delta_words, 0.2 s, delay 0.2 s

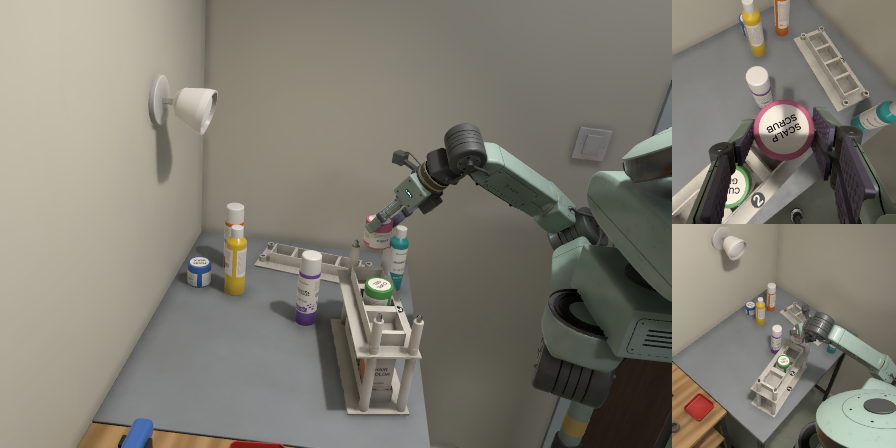R 155 508 1107, -46 81 36, 61 -1 79, 56. Base. Camera 800, 5 43 90, 99 -11 0

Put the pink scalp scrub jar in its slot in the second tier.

R left 4 down 50 near 22 tipnear 1 cw 1 close 3 B500500500
